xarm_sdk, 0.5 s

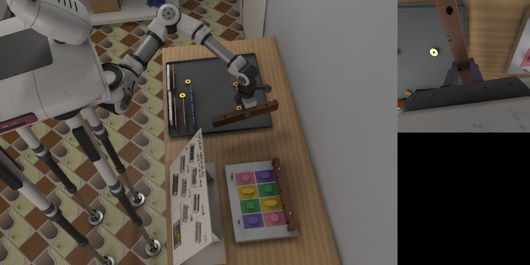R 728 -98 131, 0 0 -100, -9 -100 0, 26. Base. Camera 279 -918 1336, 16 55 -82, 93 -37 -7
arm.set_servo_cartesian([727.7, -97.7, 130.6, 179.8, -0.3, -5.1])
arm.set_gripper_position(199)
base.move(0.0, 0.0, 0.0)

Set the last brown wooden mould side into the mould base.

arm.set_servo_cartesian([689.2, -162.1, 131.9, 179.8, -0.3, -26.1])
arm.set_gripper_position(130)
base.move(-0.2, 0.0, 0.0)
